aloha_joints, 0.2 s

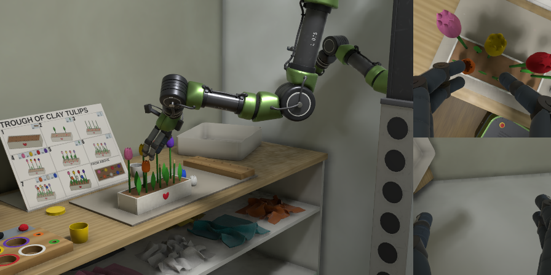R joints 4 -12 130 0 -75 0, 572 -252 373, 99 -7 -12, 12 0 99, 126, tips 0 -75 146, 12 74 147, -12 74 147. L joints 56 5 98 47 -98 60, 435 546 184, 40 21 -89, 46 -89 -1, 43, tips 0 31 146, 12 -30 147, -12 -29 146. Torso joints 776. Base. Camera -872 1472 611, 73 -64 -23, -66 -75 0
[0.974, 0.082, 1.704, 0.827, -1.716, 1.052, 0.34, 0.000, 0.031, 0.146, 0.012, -0.030, 0.147, -0.012, -0.029, 0.146, 0.062, -0.214, 2.269, -0.009, -1.302, 0.004, 1.00, 0.000, -0.075, 0.146, 0.012, 0.074, 0.147, -0.012, 0.074, 0.147, 0.776, 0.000, 0.000, 0.000]

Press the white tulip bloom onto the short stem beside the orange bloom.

[0.888, -0.021, 1.806, 0.833, -1.699, 1.058, 0.34, 0.000, 0.030, 0.145, 0.012, -0.029, 0.147, -0.012, -0.029, 0.146, 0.063, -0.213, 2.268, -0.007, -1.302, 0.004, 1.00, 0.000, -0.075, 0.146, 0.012, 0.074, 0.147, -0.012, 0.074, 0.147, 0.776, 0.000, 0.000, 0.000]
